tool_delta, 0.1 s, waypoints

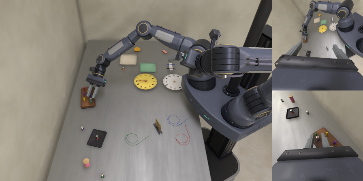R -273 1053 963, -32 57 -75, -92 0 39, 26. L 176 552 652, -26 67 70, 91 42 -6, 110. Base. Camera 1108, 0 72 69, 100 0 0

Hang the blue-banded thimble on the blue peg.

R497499512499501500500 L500500500500500500500 B501499500
